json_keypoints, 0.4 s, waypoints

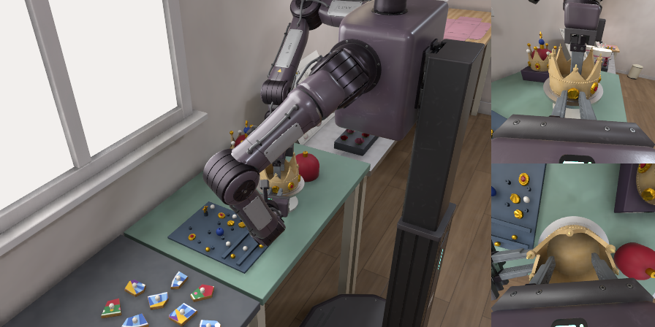R 351 8 119, 0 0 -100, 37 -93 0, 71. L 324 82 104, 36 -91 -21, -93 -37 0, 22. Base. Camera -296 1084 966, 49 -68 -54, -83 -56 -5
{"right": {"points": [351.7, 8.3, 239.4, 334.2, 50.0, 119.4, 368.1, -33.9, 119.4]}, "left": {"points": [280.6, 190.7, 129.2, 304.1, 73.9, 103.7, 343.2, 89.3, 103.9]}, "base": [0.0, 0.0, 0.000]}

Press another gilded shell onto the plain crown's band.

{"right": {"points": [351.5, 8.3, 239.5, 334.0, 50.0, 119.5, 367.9, -33.9, 119.5]}, "left": {"points": [282.2, 185.4, 129.3, 306.9, 69.0, 103.8, 344.0, 83.7, 104.0]}, "base": [0.1, 0.0, 0.000]}
